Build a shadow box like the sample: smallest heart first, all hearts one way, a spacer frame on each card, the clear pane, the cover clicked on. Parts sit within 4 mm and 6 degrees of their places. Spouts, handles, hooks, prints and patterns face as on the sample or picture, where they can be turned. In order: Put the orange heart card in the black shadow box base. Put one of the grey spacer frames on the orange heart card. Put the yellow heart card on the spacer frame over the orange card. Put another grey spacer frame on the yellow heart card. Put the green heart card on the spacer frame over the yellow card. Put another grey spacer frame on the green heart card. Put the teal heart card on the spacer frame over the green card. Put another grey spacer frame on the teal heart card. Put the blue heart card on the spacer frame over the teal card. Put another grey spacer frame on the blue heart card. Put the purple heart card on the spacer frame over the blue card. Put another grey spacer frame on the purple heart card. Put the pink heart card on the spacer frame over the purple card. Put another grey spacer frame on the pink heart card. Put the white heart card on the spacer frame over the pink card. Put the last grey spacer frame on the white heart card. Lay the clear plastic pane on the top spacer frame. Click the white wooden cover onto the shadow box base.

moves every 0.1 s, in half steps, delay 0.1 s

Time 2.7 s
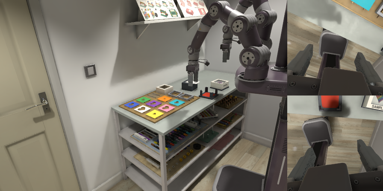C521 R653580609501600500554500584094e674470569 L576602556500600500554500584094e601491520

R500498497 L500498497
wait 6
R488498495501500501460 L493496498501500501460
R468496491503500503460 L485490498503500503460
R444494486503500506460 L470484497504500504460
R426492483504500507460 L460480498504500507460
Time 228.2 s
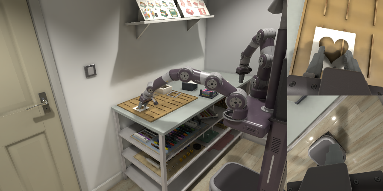C521 R694633625498600510598500522000e694534564 L482651582463583543576500565044e560576527

L483490523
L484496521
L488496516
hold
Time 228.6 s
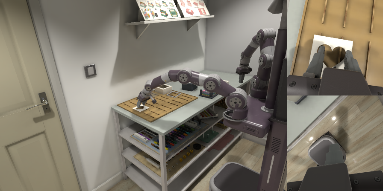C521 R694633625498600510598500522000e694534564 L480650586464583543576500565044e558580529

hold
hold
hold
hold
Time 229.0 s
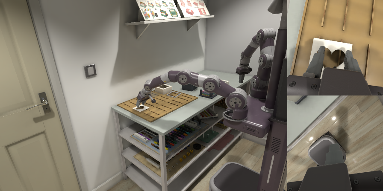C521 R694633625498600510598500522000e694534564 L479649587463583543576500565044e558581530

hold
L498504496
L494508494
L496510495
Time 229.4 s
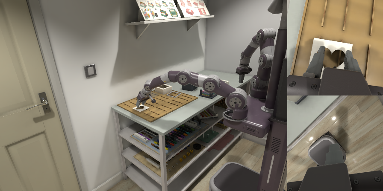C521 R694633625498600510598500522000e694534564 L478650586464583543576500565044e557582530

L498508496
L501508498
L501506498
L503504499
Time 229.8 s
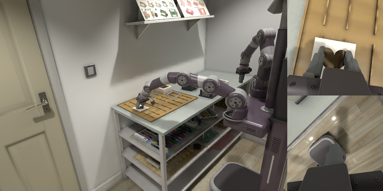C521 R694633625498600510598500522000e694534564 L478652586463583543576500565044e557583530

hold
hold
hold
hold
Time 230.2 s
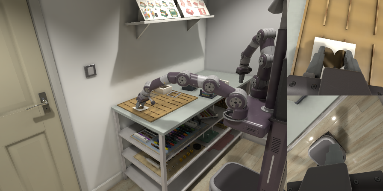C521 R694633625498600510598500522000e694534564 L478652586463582543576500565044e557583530

hold
hold
hold
hold
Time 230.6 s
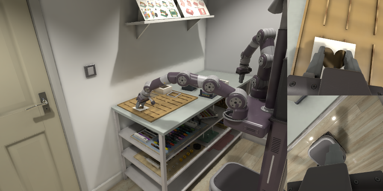C521 R694633625498600510598500522000e694534564 L478652586463582543576500565044e557583530

hold
L503500499498500499497
L503498499
L501494503
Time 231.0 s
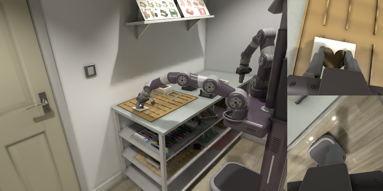C521 R694633625498600510598500522000e694534564 L478652586464583543576500565041e557583530

L500494504
hold
hold
hold
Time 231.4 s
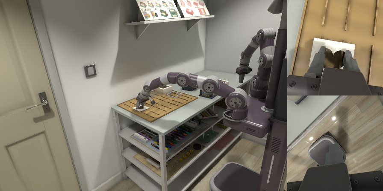C521 R694633625498600510598500522000e694534564 L478652587464583542576500565041e557584530

hold
hold
L502498501
L503498502
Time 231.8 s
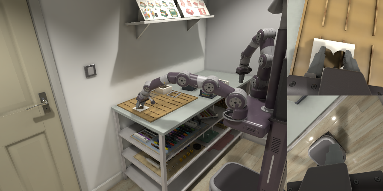C521 R694633625498600510598500522000e694534564 L478652587464583542576500565041e557584530

L505498503
L506498502
hold
L499500497
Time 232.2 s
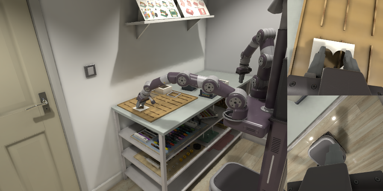C521 R694633625498600510598500522000e694534564 L478652587464583542576500565041e557584530

hold
L499502497
hold
hold
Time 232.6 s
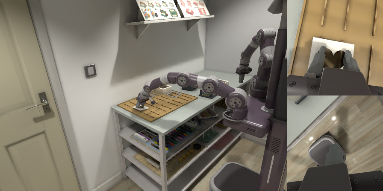C521 R694633625498600510598500522000e694534564 L478652587464583542576500565041e557584530

hold
L501498498502500501496
hold
hold
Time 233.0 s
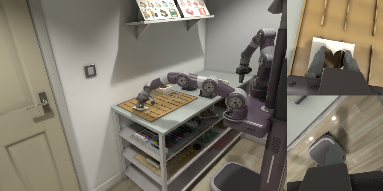C521 R694633625498600510598500522000e694534564 L478652587463583543576500565037e557584530

L503498499
hold
hold
hold
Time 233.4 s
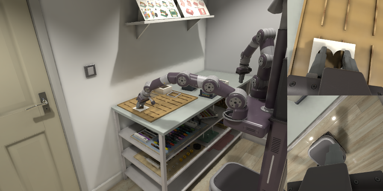C521 R694633625498600510598500522000e694534564 L478652587463583543576500565037e557584530

hold
hold
hold
hold
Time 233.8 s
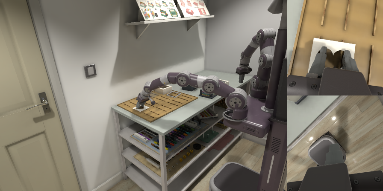C521 R694633625498600510598500522000e694534564 L478652587463583543576500565037e557584530

hold
hold
hold
hold
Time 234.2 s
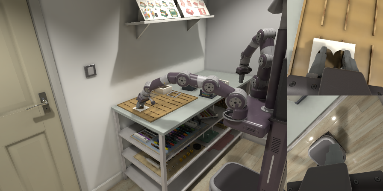C521 R694633625498600510598500522000e694534564 L478652587463583543576500565037e557584530

L501498498500500500513
hold
hold
hold
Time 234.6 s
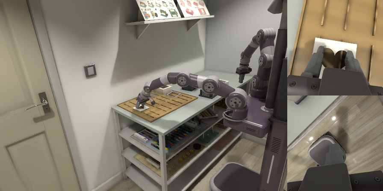C521 R694633625498600510598500522000e694534564 L478653587463583543576500565049e557584530

hold
hold
hold
L503486499
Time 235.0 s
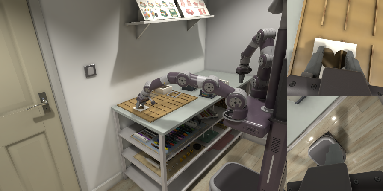C521 R694633625498600510598500522000e694534564 L478653587463583543576500565049e557584530

L509474501
L532468509498498499500
L559472516495498497500
L584478524493500496500
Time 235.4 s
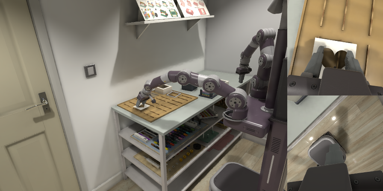C521 R694633625498600510598500522000e694534564 L480649588463583543576500565049e559580530

L600484530494500494500
L609488533494500494500
L612488533494498494500
L614490534494498494500
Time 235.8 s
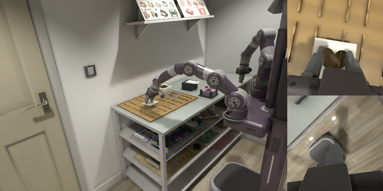C521 R694633625498600510598500522000e694534564 L502645595466586538575500566049e573564534

L614490534496500495500
L612490533496500495500
L612492533
L612490533498500496500
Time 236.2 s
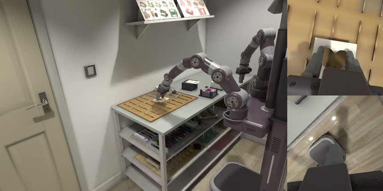C521 R694633625498600510598500522000e694534564 L525643602468588535574500567049e585557537

L613490534
L613490534499498497500
L612490533
L612490533
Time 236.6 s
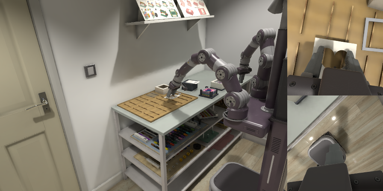C521 R694633625498600510598500522000e694534564 L545642608468588534574500568049e594553539

L612490533500500500500
L613492531
L612490533502500501500
L610490532503500502500
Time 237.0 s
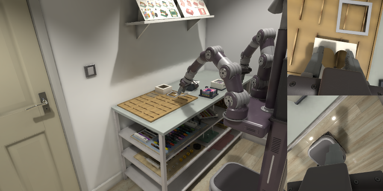C521 R694633625498600510598500522000e694534564 L570640616468588534573501568049e609551541

L610490532503498502500
L610490532503498502500
L610490532505500503500
L610490532505500503500
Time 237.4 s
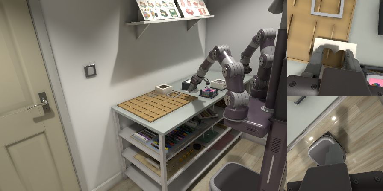C521 R694633625498600510598500522000e694534564 L593638623465587536572501569049e620552544

L607490529505500503500
L596492525505500503500
L580492522505500503500
L560494517506500502500
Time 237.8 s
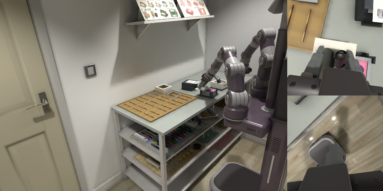C521 R694633625498600510598500522000e694534564 L612637628462584538572501570049e628554546

L542494512504500500500
L525496506
L515498502502500501500
L507498500
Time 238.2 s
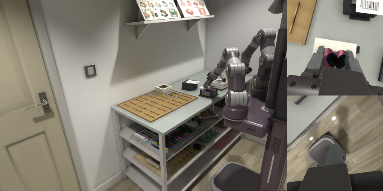C521 R694633625498600510598500522000e694534564 L622636632461583540572500570049e634557548

hold
hold
hold
hold
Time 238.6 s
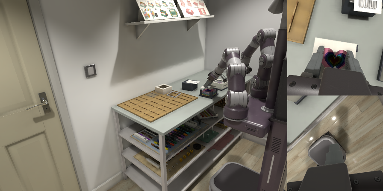C521 R694633625498600510598500522000e694534564 L623636632461583540572500570049e634557548

hold
L498500496
hold
L497498498
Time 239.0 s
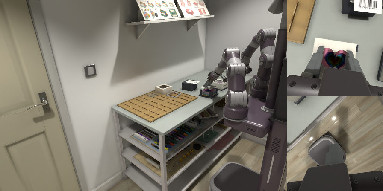C521 R694633625498600510598500522000e694534564 L623636632461583540572500570049e634557548

hold
hold
hold
hold
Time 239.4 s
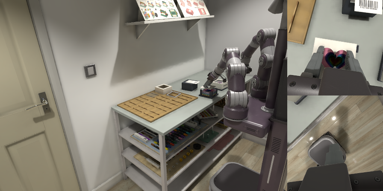C521 R694633625498600510598500522000e694534564 L623636632461583540572500570049e634557548

hold
hold
hold
hold
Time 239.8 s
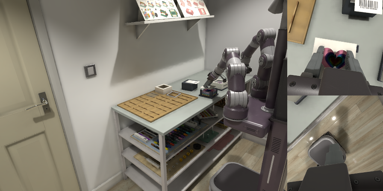C521 R694633625498600510598500522000e694534564 L623636632461583540572500570049e634557548

hold
L506502502
L513508506
L511518505
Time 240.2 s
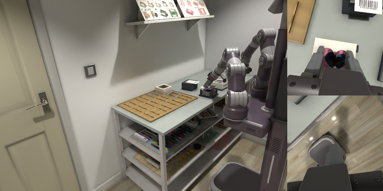C521 R694633625498600510598500522000e694534564 L623636632461583540571500570049e635558549

L508524503
L503526499
L501520498
L499512497
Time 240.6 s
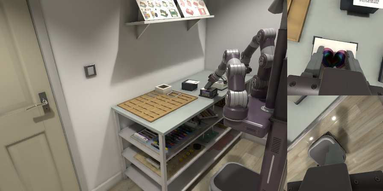C521 R694633625498600510598500522000e694534564 L625641633461583540571500570049e635560550

L499508497
hold
hold
hold
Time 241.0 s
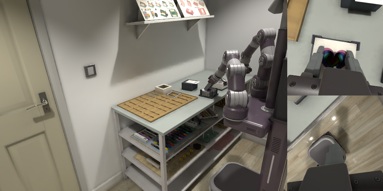C521 R694633625498600510598500522000e694534564 L625643633461583540571500570049e635561551

hold
L499498497500500500494
hold
hold
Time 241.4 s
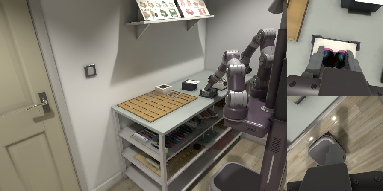C521 R694633625498600510598500522000e694534564 L625643633461583540572500570043e635561551

hold
hold
hold
hold
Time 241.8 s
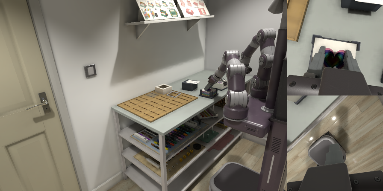C521 R694633625498600510598500522000e694534564 L625643633461583540571500570043e635561551

hold
L501486498500500500475
L498472499
L488466500
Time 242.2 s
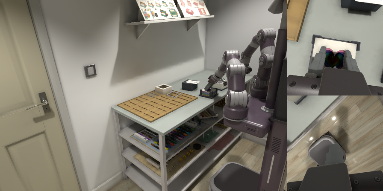C521 R694633625498600510598500522000e694534564 L625642633461583540571500570025e635560551

L472468499
L443478500498498499500
L416490502497498498500
L399500503496498495500
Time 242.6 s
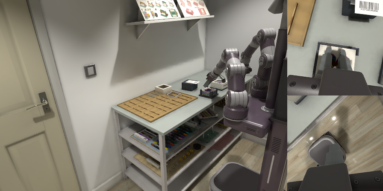C521 R694633625498600510598500522000e694534564 L619636633461583540571500570018e632557549

L393506501496500495500
L393510501498500496500
L393514501497498498500
L393514501497498498500
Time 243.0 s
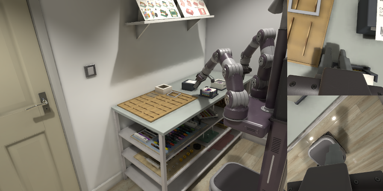C521 R694633625498600510598500522000e694534564 L595638634464586537571500571018e618558551

L394514504497498498500
L392514503498498496500
L393516501498500496500
L393516501497500498500
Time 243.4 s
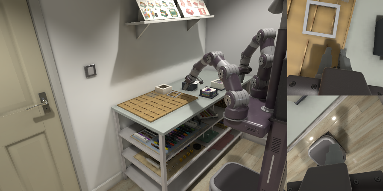C521 R694633625498600510598500522000e694534564 L575641635465587534570500571018e609562554

L397514501497498498500
L409512502497498498500
L423510501
L441506500498500499500
